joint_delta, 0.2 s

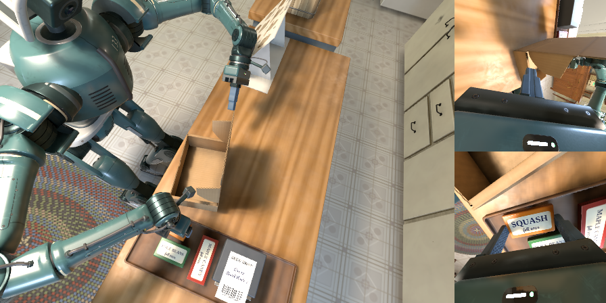R joints 96 64 -105 114 88 -80 -34, 409 -289 27, 0 -1 -100, 99 -11 0, 94. L joints 85 55 -77 109 113 -60 35, 458 104 168, 10 -70 -71, -28 -70 66, 0. Torso joints 304. Base. Camera 543 -373 762, -7 46 -88, 95 31 9

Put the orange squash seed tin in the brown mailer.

R528500524508530460505495 L500501500500500500500500 B500500500
